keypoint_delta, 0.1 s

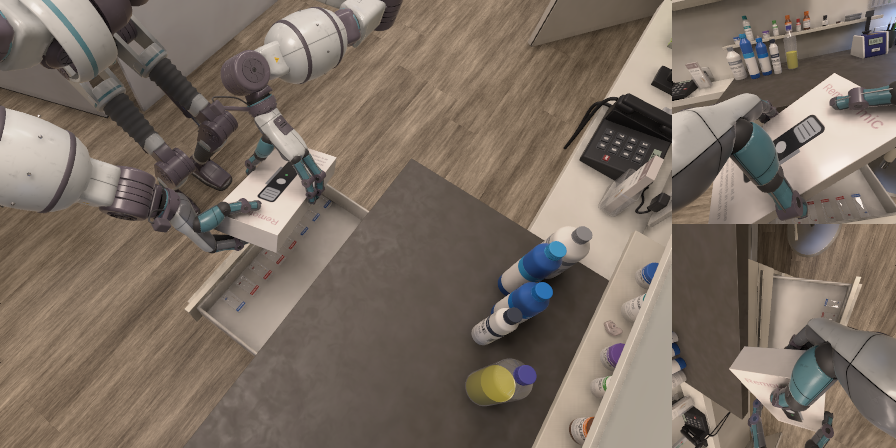R -121 877 422, 90 19 38, -5 93 -36, 48, tips 22 20 153, 30 88 155, 6 89 154. L -66 909 530, -8 92 -39, -89 11 44, 119, tips 22 24 145, 30 -140 146, 6 -138 150. Camera 1773, 6 90 43, 100 -6 0

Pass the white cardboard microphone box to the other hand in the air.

R499500499501487506500513496t500493499i500512499m500510500 L500500500500501500499500499t499487504i500514505m500510502
